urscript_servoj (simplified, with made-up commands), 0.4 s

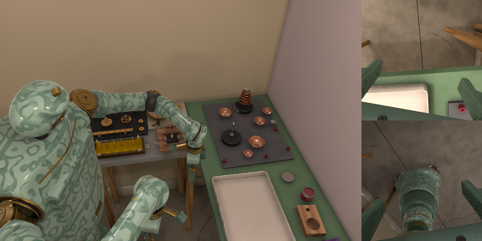R joints 119 33 -107 115 -101 94 -131, 395 -115 263, 0 0 -100, 0 -100 0, 110. L joints 64 44 -61 100 113 -124 92, 474 243 129, 0 0 -100, 0 100 0, 110. Torso joints 392. Base. Camera 538 -553 1168, -11 71 -69, 99 15 0
right: servoj([2.0788, 0.5710, -1.8714, 2.0052, -1.7597, 1.6419, -2.2850])
right: rq_move(0)
left: servoj([1.1113, 0.7627, -1.0640, 1.7419, 1.9635, -2.1621, 1.6046])
left: rq_move(0)
set_torso([0.392])
set_base([0.000, 0.000, 0.0000])

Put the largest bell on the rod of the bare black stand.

right: servoj([2.0792, 0.5728, -1.8715, 2.0071, -1.7600, 1.6416, -2.2847])
left: servoj([1.1118, 0.7626, -1.0647, 1.7436, 1.9638, -2.1624, 1.6067])
set_base([0.028, -0.005, -0.0191])
